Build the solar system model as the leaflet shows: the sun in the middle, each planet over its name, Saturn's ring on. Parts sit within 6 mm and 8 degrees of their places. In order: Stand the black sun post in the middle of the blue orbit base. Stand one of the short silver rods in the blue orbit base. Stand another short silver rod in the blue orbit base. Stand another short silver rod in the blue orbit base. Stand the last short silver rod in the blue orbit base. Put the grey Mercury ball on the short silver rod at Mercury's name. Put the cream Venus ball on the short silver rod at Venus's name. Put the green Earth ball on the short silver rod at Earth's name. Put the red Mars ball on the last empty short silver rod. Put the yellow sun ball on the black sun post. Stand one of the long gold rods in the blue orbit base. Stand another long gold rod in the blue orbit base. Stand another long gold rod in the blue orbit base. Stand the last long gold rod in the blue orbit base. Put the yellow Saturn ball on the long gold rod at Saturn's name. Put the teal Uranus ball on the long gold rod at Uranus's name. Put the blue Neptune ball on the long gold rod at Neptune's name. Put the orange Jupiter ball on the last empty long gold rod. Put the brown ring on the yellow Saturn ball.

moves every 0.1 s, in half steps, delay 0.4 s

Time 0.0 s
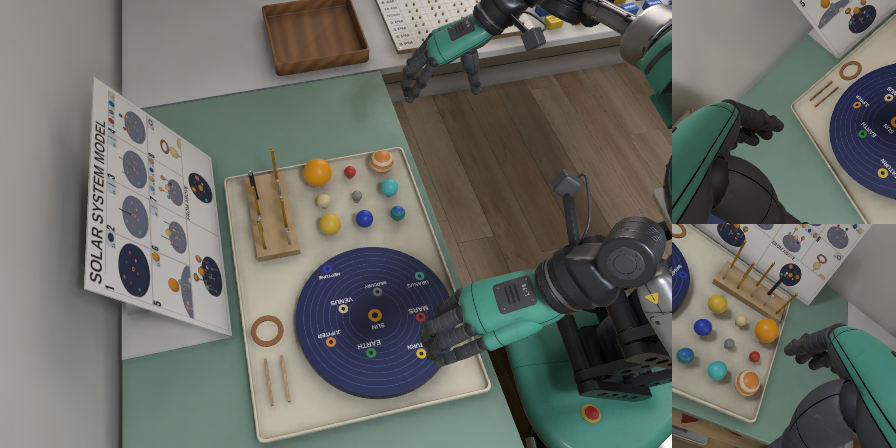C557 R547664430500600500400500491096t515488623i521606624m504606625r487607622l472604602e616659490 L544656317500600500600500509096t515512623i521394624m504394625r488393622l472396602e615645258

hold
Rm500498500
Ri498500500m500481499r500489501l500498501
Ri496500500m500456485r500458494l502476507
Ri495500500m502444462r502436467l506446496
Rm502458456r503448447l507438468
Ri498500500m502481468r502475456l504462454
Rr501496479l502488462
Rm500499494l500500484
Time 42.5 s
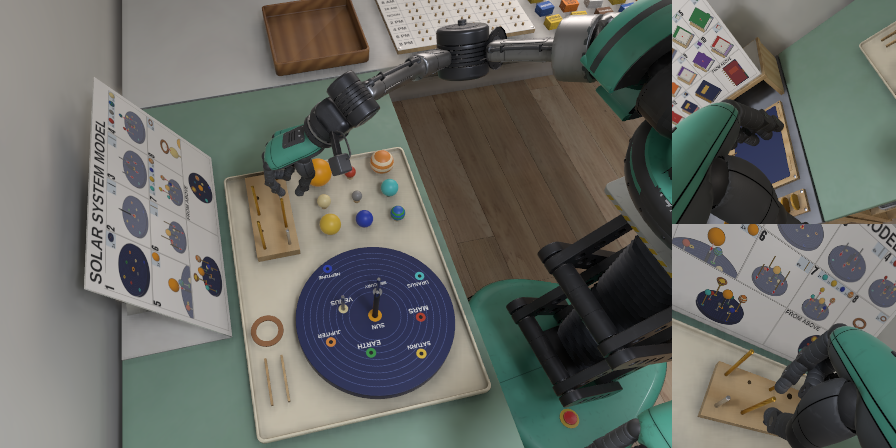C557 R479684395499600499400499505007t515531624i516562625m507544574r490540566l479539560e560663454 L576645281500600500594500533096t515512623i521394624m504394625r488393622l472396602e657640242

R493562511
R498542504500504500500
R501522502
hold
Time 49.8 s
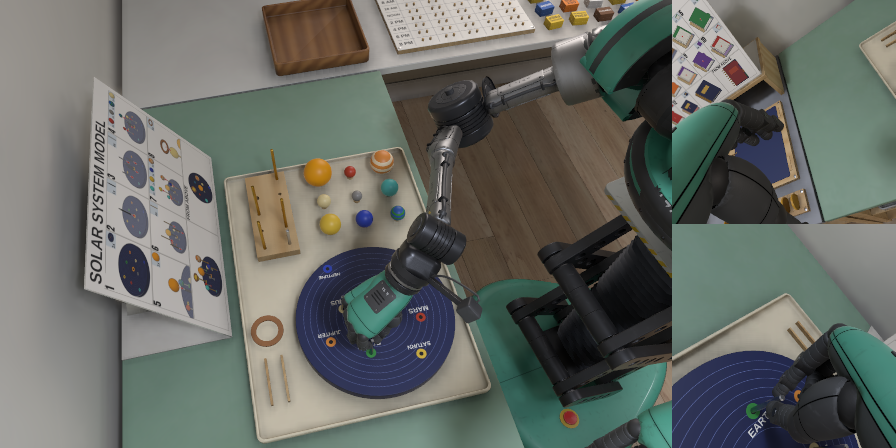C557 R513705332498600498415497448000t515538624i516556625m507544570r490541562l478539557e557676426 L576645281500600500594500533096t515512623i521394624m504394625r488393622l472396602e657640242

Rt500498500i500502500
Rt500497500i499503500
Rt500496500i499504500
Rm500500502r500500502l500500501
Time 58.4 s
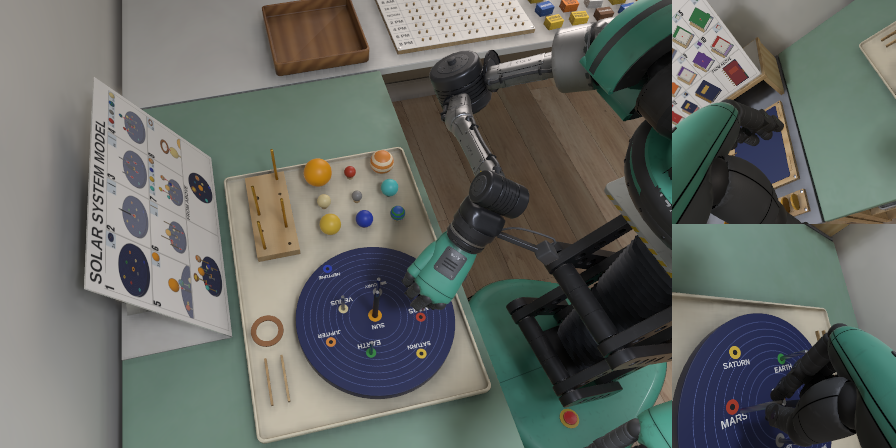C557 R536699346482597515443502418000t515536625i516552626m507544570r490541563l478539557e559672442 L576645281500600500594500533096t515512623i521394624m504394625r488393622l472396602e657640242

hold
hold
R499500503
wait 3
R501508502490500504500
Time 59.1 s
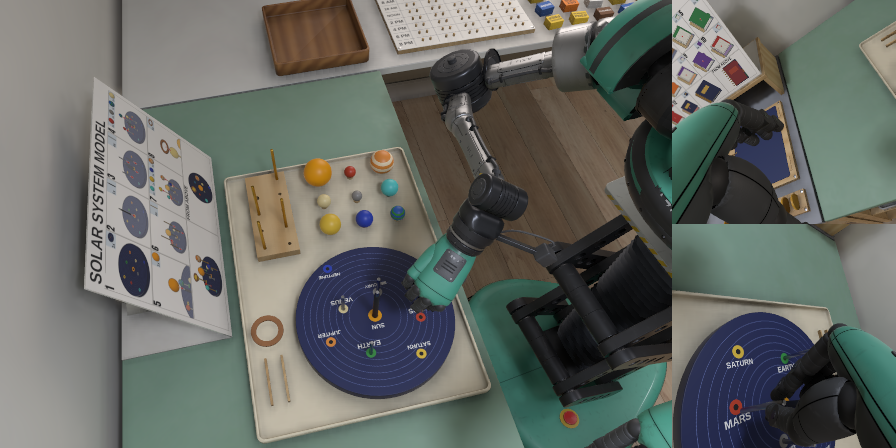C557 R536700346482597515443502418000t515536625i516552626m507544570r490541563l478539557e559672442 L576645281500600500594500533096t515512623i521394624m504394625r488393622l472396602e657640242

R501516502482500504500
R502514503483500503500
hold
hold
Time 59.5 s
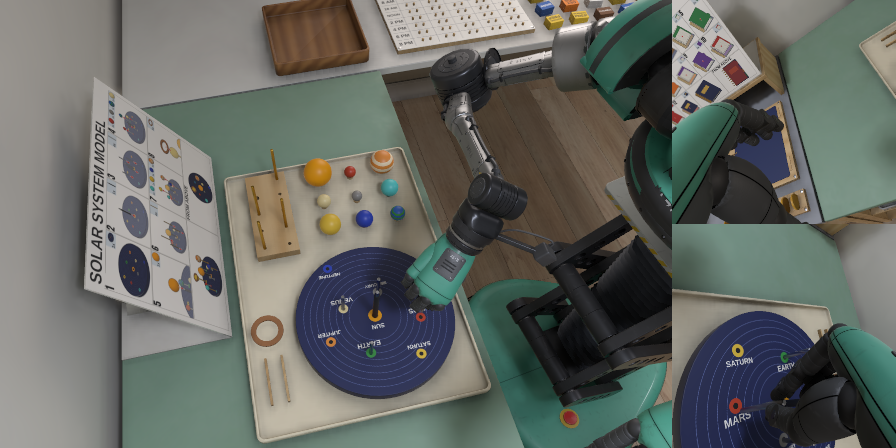C557 R536700346482597515443502418000t515536625i516552626m507544570r490541563l478539557e559672443 L576645281500600500594500533096t515512623i521394624m504394625r488393622l472396602e657640242

hold
hold
hold
R500502500
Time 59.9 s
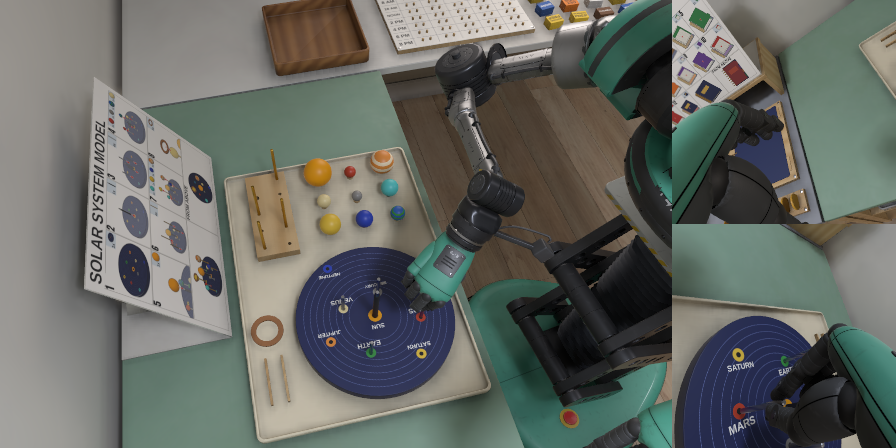C557 R536702347479598506443493418000t515536625i516552626m507544570r490541563l478539557e562673448 L576645281500600500594500533096t515512623i521394624m504394625r488393622l472396602e657640242

R500504500
R500506500
R501508502
hold
hold
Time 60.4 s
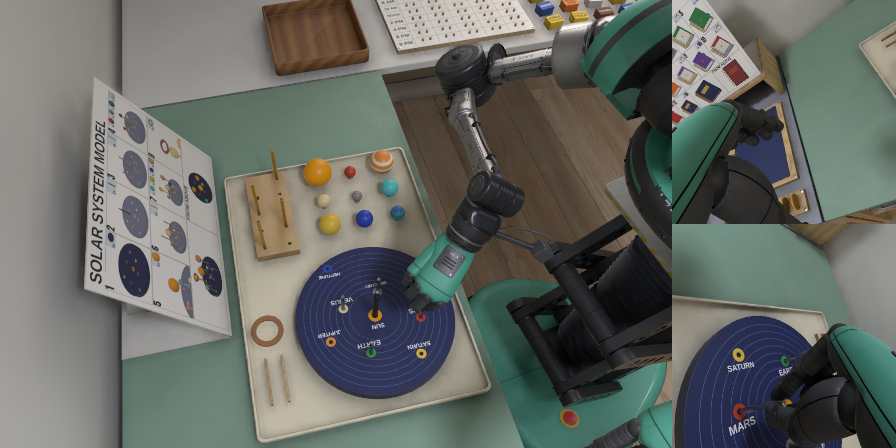C557 R536702346479598506443493418000t515536625i516552626m507544570r490541563l478539557e562673447 L576645281500600500594500533096t515512623i521394624m504394625r488393622l472396602e657640242

hold
R500496500
R500492500
R502490499500500507500
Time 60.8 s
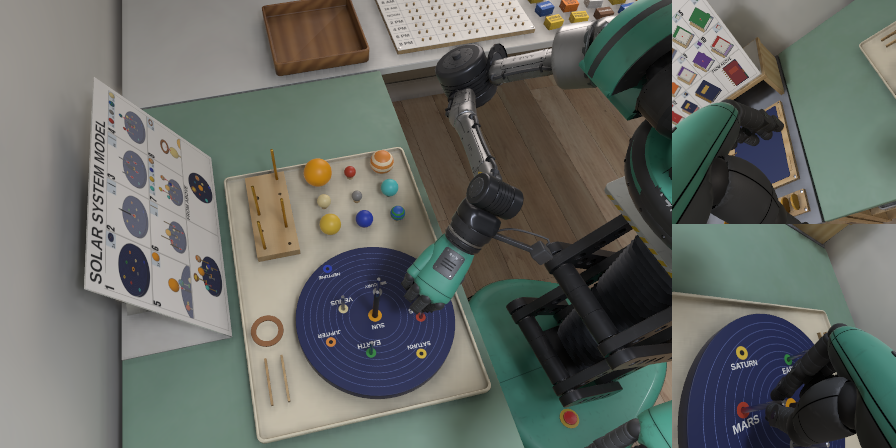C557 R536704347480598506443493418000t515536625i516552626m507544570r490541563l478539557e563673448 L576645281500600500594500533096t515512623i521394624m504394625r488393622l472396602e657640242

R502494499499500514500
R503498501498500513500
hold
hold
hold
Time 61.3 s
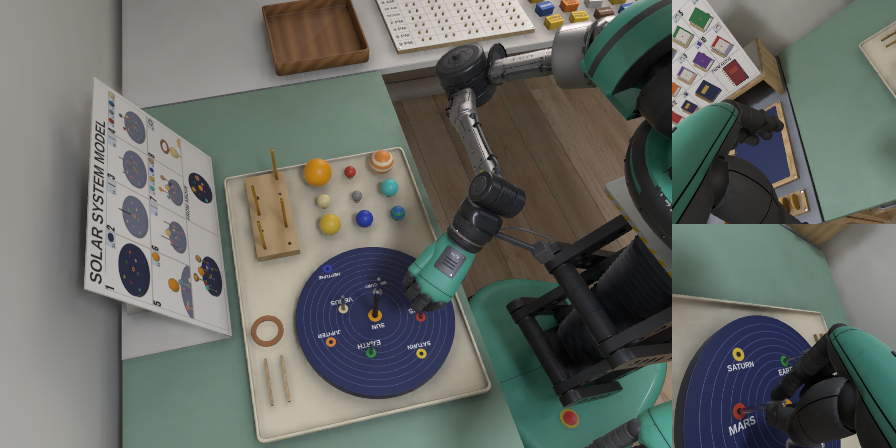C557 R536702346477597506444491418000t515536625i516552626m507544570r490541563l478539557e562673448 L576645281500600500594500533096t515512623i521394624m504394625r488393622l472396602e657640242

R499500498500500493500
R499500498502500487500
R497502499501500490500
R500504500
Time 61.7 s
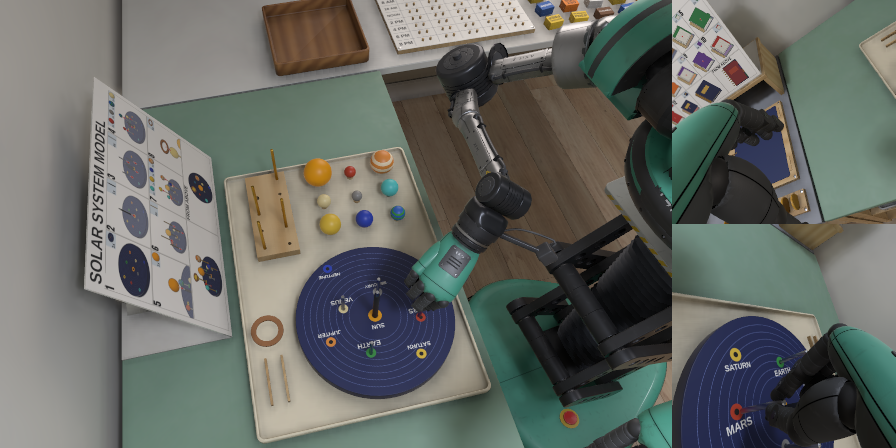C557 R536702347473596505444489418000t515536625i516552626m507544570r490541563l478539557e563674448 L576645281500600500594500533096t515512623i521394624m504394625r488393622l472396602e657640242

R501506502
R501506502
R500504500
hold
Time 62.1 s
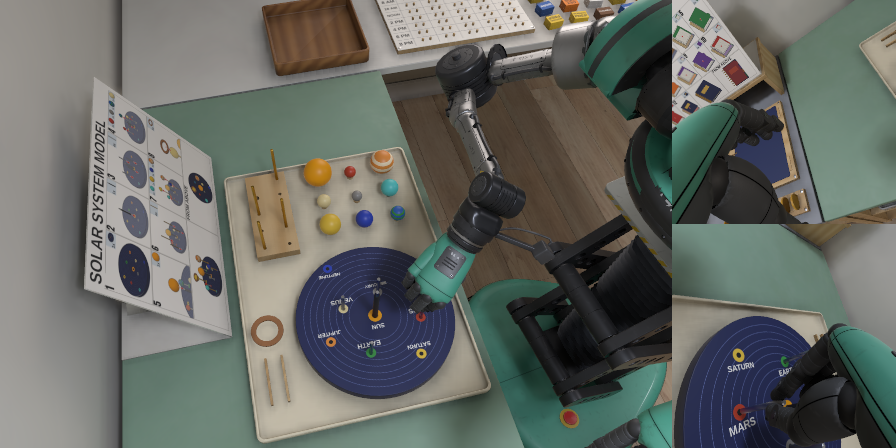C557 R536703346478597506443492418000t515536625i516552626m507544570r490541563l478539557e562673448 L576645281500600500594500533096t515512623i521394624m504394625r488393622l472396602e657640242

hold
hold
R500502500501500497500
R500506500
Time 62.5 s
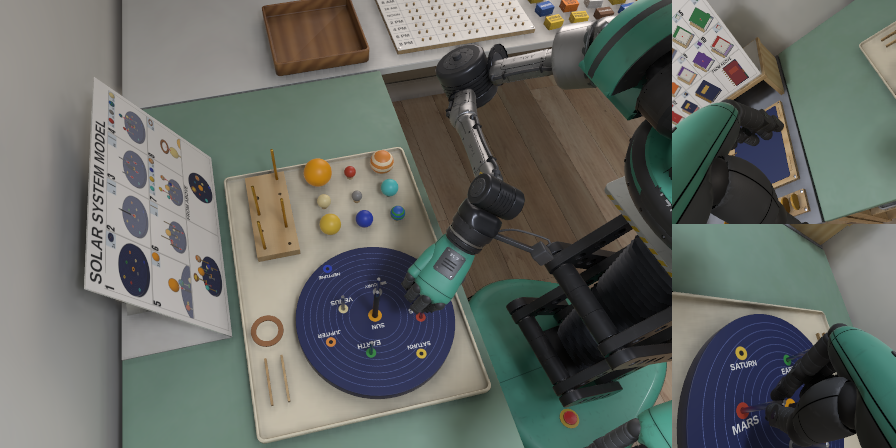C557 R536704347478597506443492418000t515536625i516552626m507544570r490541563l478539557e563674448 L576645281500600500594500533096t515512623i521394624m504394625r488393622l472396602e657640242

R500508500501500497500
R500508500499500498500
R500508500499500498500
R501508502t502504499m500500499
R501506502t501501500m500500499
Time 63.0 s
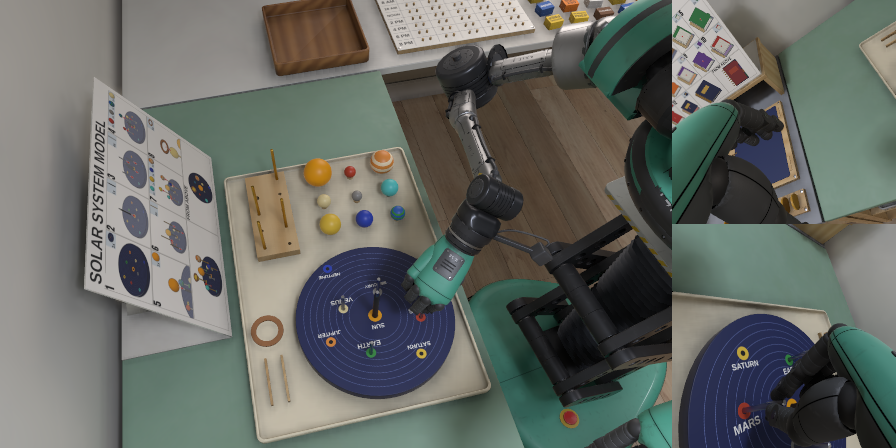C557 R536704346480598506443493418000t515536625i516552626m507544570r490541563l478539557e563674448 L576645281500600500594500533096t515512623i521394624m504394625r488393622l472396602e657640242

Rt500499500m500500501
Ri500502501m500500501
Rt500499500i500503501
Rt500499500i499505501
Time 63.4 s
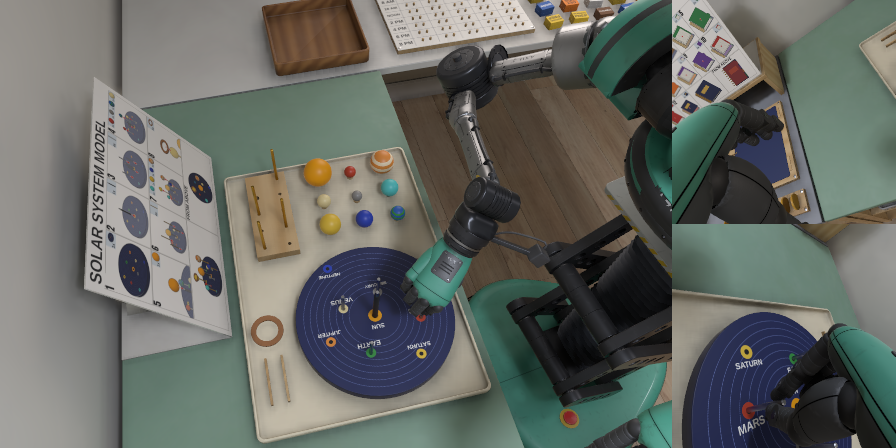C557 R536706346481598506443494418000t515536625i516552626m507544570r490541563l478539557e563674448 L576645281500600500594500533096t515512623i521394624m504394625r488393622l472396602e657640242

Rt500495499i499509500r500500501
Ri499509500m500500502r500500502l500500502
Rt500498500i499507499m500500503
Rt500502500i499503499m500500502r500500502
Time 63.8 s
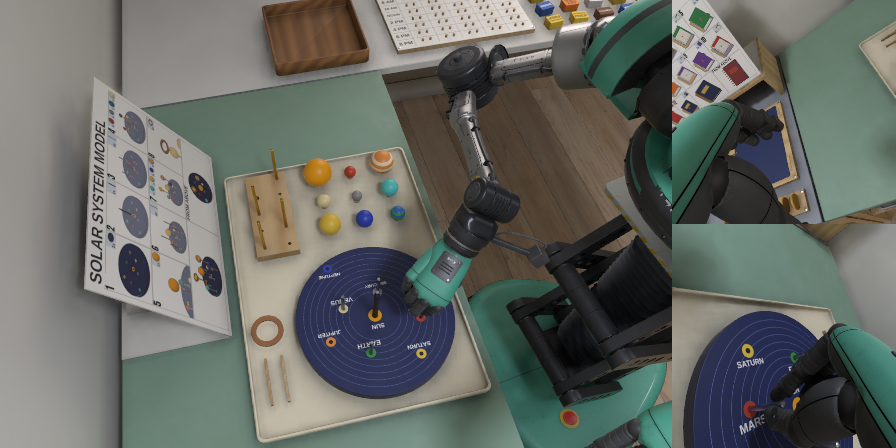C557 R536706347481598506443494418000t515533625i517553626m507544571r490541563l478539557e563674448 L576645281500600500594500533096t515512623i521394624m504394625r488393622l472396602e657640242

Rm500500502r500500502l501500501
Rl501500501
hold
hold
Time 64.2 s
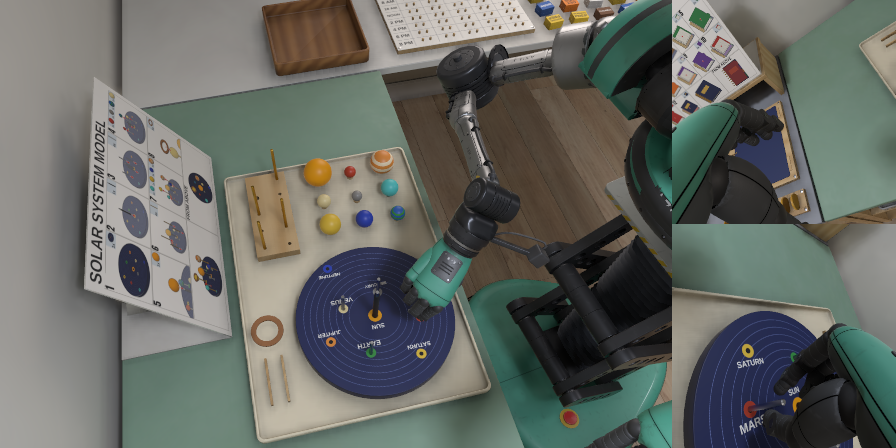C557 R536706347481598506443494418009t515529624i516561626m507544572r490540564l478539558e563674448 L576645281500600500594500533096t515512623i521394624m504394625r488393622l472396602e657640242

R500488500
R500476500
R500468500
R500472500
R500482500
hold
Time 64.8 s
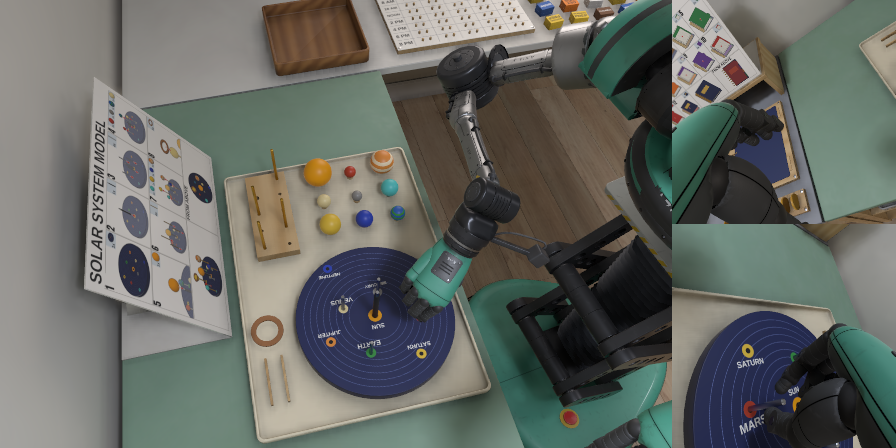C557 R536706347481598506443494418006t515532624i515561625m507544574r490541566l479539559e563674448 L576645281500600500594500533096t515512623i521394624m504394625r488393622l472396602e657640242

hold
hold
Rt500499501i500502501
Rt500490502i500513502m499500509
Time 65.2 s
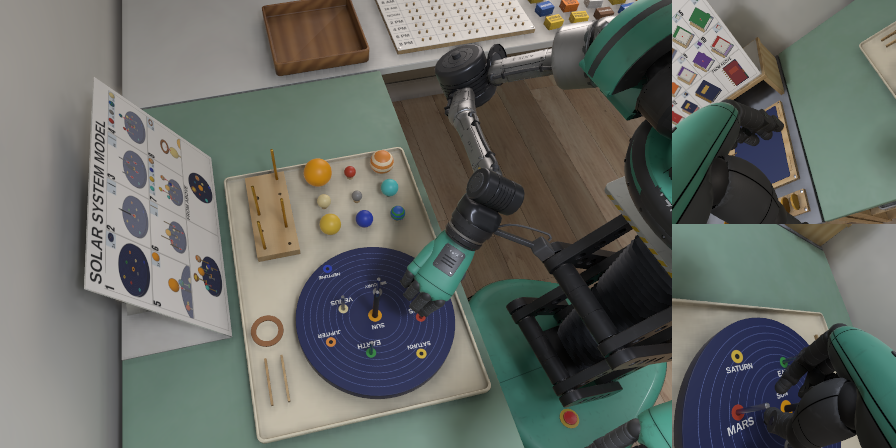C557 R536701346481598506443493418006t515532624i515561625m507544574r490541566l479539559e562673447 L576645281500600500594500533096t515512623i521394624m504394625r488393622l472396602e657640242

Rt500474502i503528502m498513533
Rt500463499i505535499m497536547
Rt500466497i507528498m500554539
Ri506518496m502543519
Rm502527503
Rt500497499m501514500
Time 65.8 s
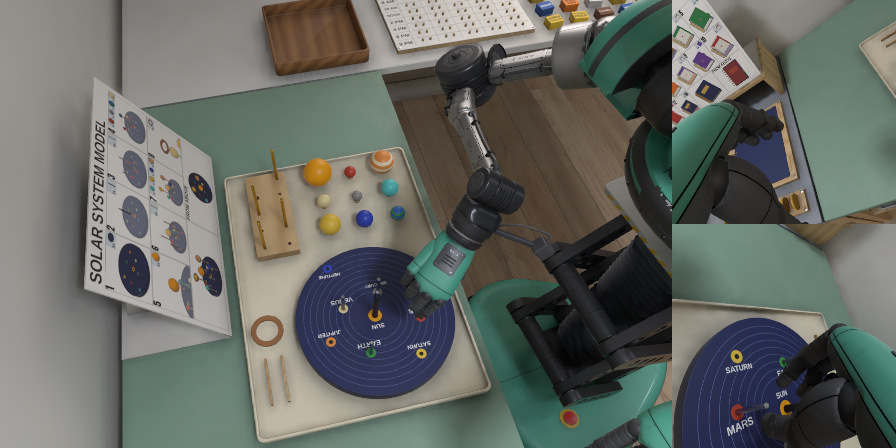C557 R536701346481598506443494418023t515522626i516574628m506544587r490541566l479539559e562673447 L576645281500600500594500533096t515512623i521394624m504394625r488393622l472396602e657640242

hold
Rm500505500
Re512522493
Re527550483
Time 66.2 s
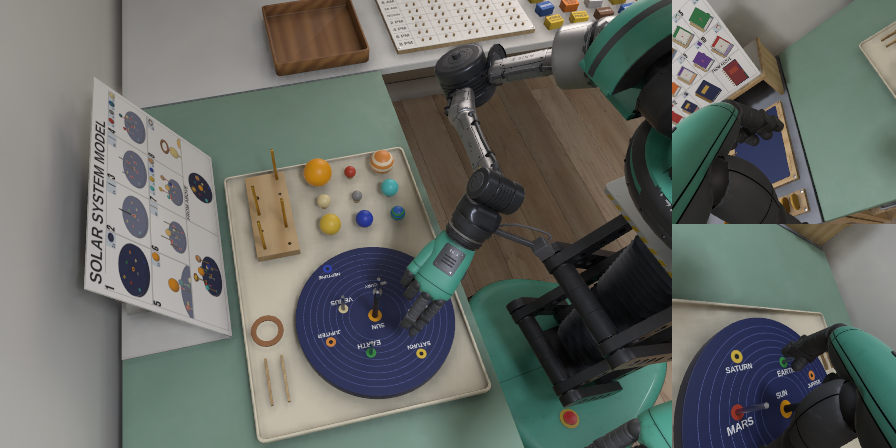C557 R536701346481598506443494418096t515489623i523602625m506597626r490541566l479539559e562673447 L576645281500600500594500533096t515512623i521394624m504394625r488393622l472396602e657640242

R502500499e540568473
R499498498e547570466
Re552568463
Re556566458
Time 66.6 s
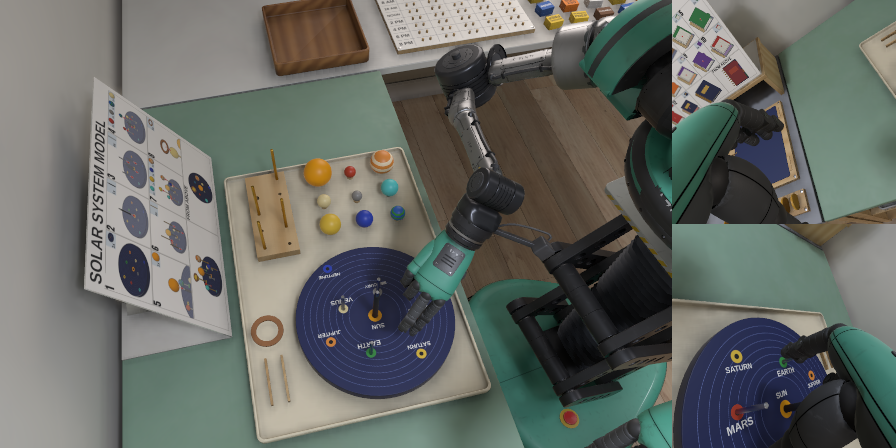C557 R536701346481598506443493418096t515488623i523601626m506606626r490541566l479539559e563674447 L576645281500600500594500533096t515512623i521394624m504394625r488393622l472396602e657640242

Re561562453
Re554550455
R500498500
hold
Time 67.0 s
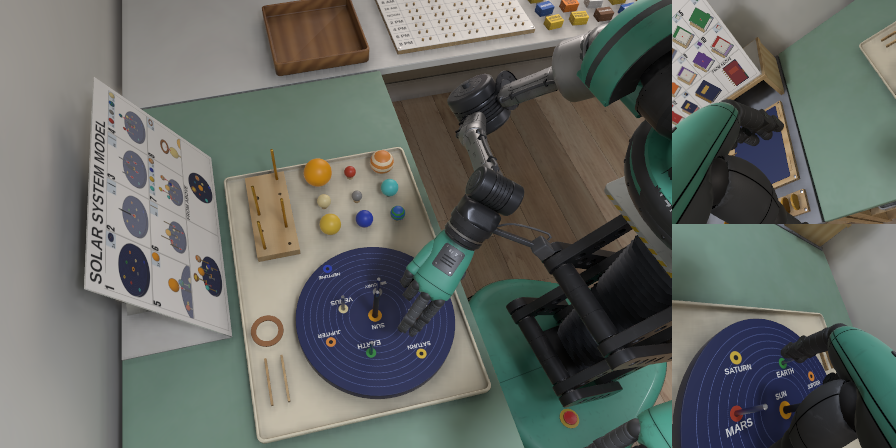C557 R536700346481598505443494418096t515488623i523601626m506606626r490541566l479539559e571688441 L576645281500600500594500533096t515512623i521394624m504394625r488393622l472396602e657640242

R498498501
hold
hold
hold
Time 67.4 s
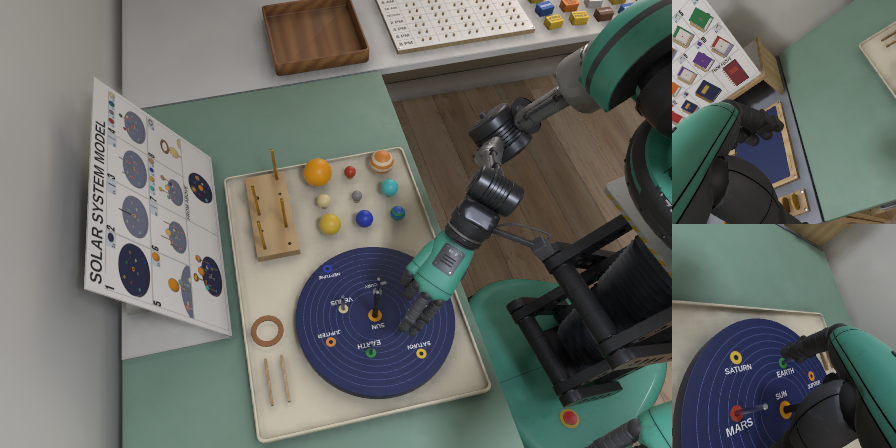C557 R536701346481598506443494418096t515488623i523601626m506606626r490541566l479539559e581697433 L576645281500600500594500533096t515512623i521394624m504394625r488393622l472396602e657640242

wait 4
R499488503t500505502i500502500m500499500
R499476506t500511502i500496500m500493500
R496460512499504498500t500516501i500491500m500488500
R490456522499508498500t500512500i501489500m500489500
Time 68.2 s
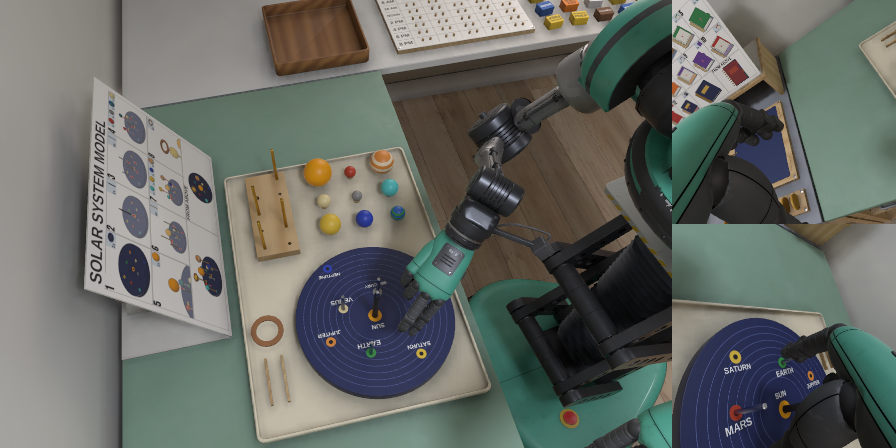C557 R536701346481598506443494418096t515488623i523601626m506606626r490541566l479539559e581697433 L576645281500600500594500533096t515512623i521394624m504394625r488393622l472396602e657640242

R483456541498514497500i501490500m500489500
R478466556498520497500i500490500m500488500
R473478571497526495500t500501498i500490500m500488500
R470490577497530495500t500507500i500490500m500488500
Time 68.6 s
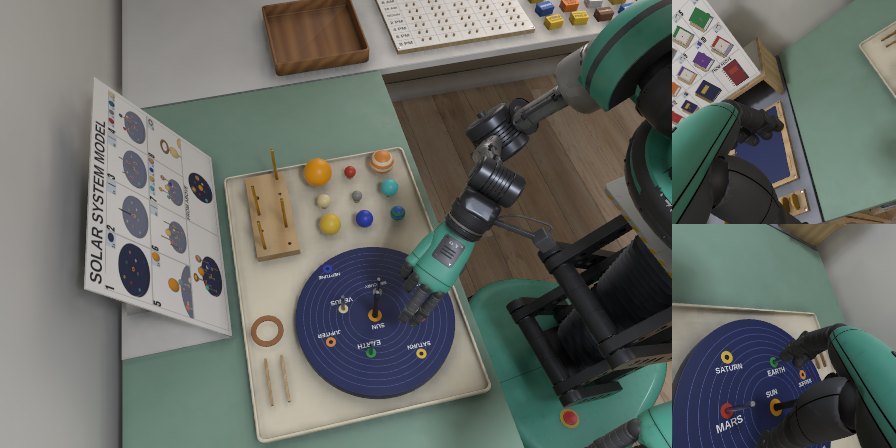C557 R535695348482598506442494419082t515499625i523595626m506598626r490541566l479539559e579696432 L576645281500600500594500533096t515512623i521394624m504394625r488393622l472396602e657640242

R469500580497530495500t500512500i500489500m500488500e522506536
R469508575497532495500t500511500i500495500m500490500
R470514573497532495500t500510500i500494500m500494500
R471516572497532495500t500502499i500495499m500498499
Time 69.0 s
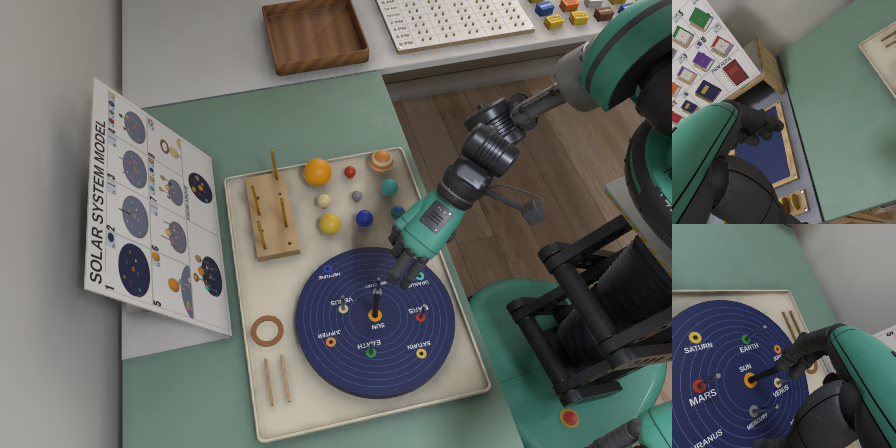C557 R531689360485599506430494428063t515505624i524582626m506583626r490541566l479539559e578695435 L576645281500600500595500533096t515512623i521394624m504394625r488393622l472396602e657640242

R471520572497532495500t501514498i499489498m500492498r500500498l500500499
R473522571497532495500t500502500i500499500m500499500r500499500l500500501
R471524572497532495500t500507499i500498499m500497499r500499500l500499500
R471526572495532496500t499498501i500504501m500503501r500500501l500500501
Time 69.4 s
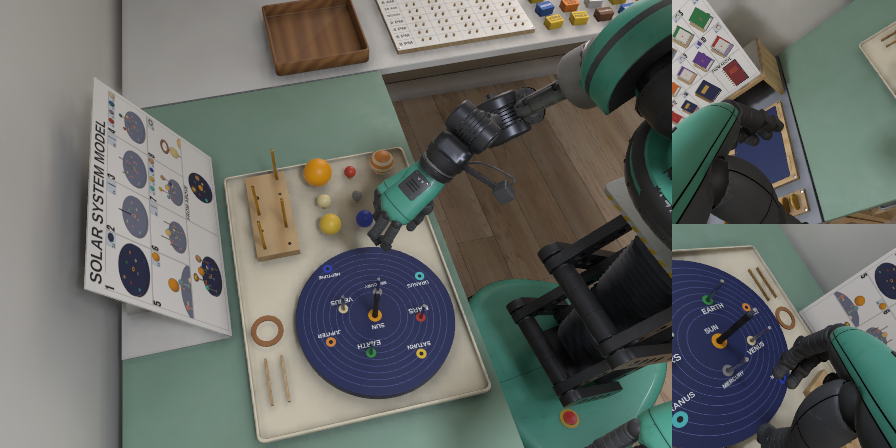C557 R525691375490599506416495445040t515518625i524573626m506572626r490541566l479539559e583696442 L576645281500600500594500533096t515512623i521394624m504394625r488393622l472396602e657640242

R470530573497532495500
R469534575497532495500i500503501
R470538577497530495500t500499500
R472540573497526495500
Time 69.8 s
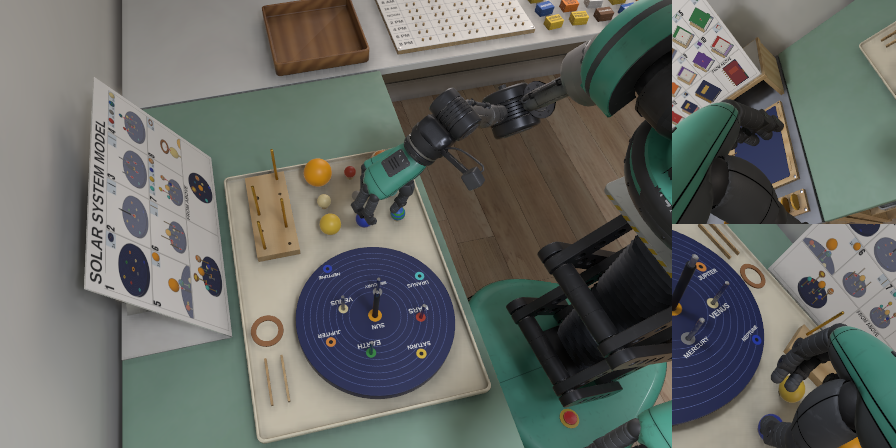C557 R519696389495600504406497465029t515524624i524568625m506569624r490540566l479539560e589697448 L576645281500600500594500533096t515512623i521394624m504394625r488393622l472396602e657640242

R475538562498520497500
R481532549499514498500
R488526533500510500500
R494520520
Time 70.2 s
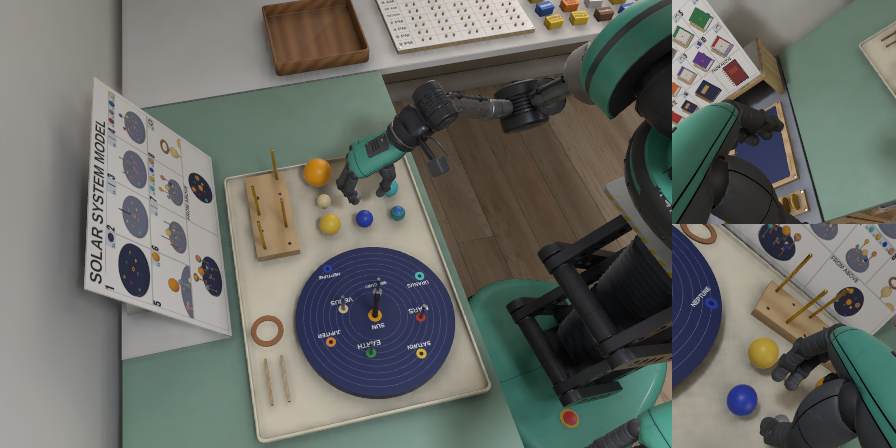C557 R514703405499600502401500486034t515523624i523571626m506571625r490540566l479539560e595697452 L576645281500600500594500533096t515512623i521394624m504394625r488393622l472396602e657640242

R498512508
R499504503
hold
R500500500
